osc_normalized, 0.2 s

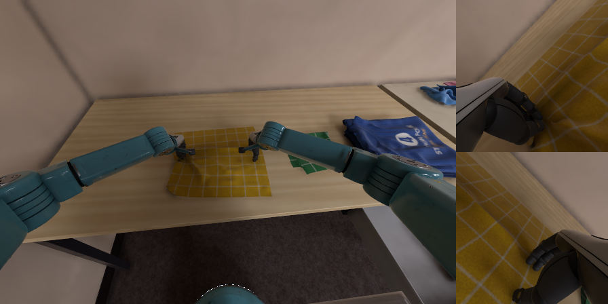R 607 -157 796, 1 0 -100, 100 -3 1, 43, tips 15 18 125, 22 76 126, 4 76 126. L 623 132 794, 2 0 -100, -100 2 -2, 0, tips 18 -43 122, 22 -57 125, 4 -52 123. Base. Head -6 49. Camera 157 -8 1330, 66 -7 -75, -10 -99 0

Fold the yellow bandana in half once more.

[0.004, 0.000, -0.018, 0.000, 0.000, 0.000, 0.09, 0.000, 0.000, 0.000, -0.006, -0.002, 0.000, 0.000, 0.000, 0.000, 0.000, 0.000, 0.000, 0.000, 0.000, 0.000, 1.00, 0.000, 0.000, 0.000, 0.000, 0.000, 0.000, 0.000, 0.000, 0.000, 0.000, 0.000, 0.000, 0.000, 0.000]
